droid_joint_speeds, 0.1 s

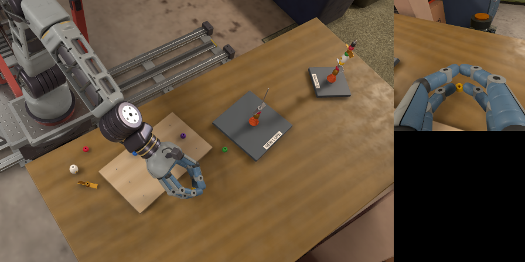R joints -6 9 105 60 19 21, 948 145 64, 76 37 -53, 44 -90 -1, 0, tips 18 -6 146, 18 7 146, -18 13 147, -18 -14 147. Torso joints 69. Camera 1207 -160 1011, -35 37 -86, 58 81 11

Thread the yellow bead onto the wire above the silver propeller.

[-0.31, -0.11, -0.28, -0.91, 0.17, 1.02, 1.00, 0.000, 0.000, 0.000, 0.000, 0.000, 0.000, 0.000, 0.000, 0.000, 0.000, 0.000, 0.000, 0.000]
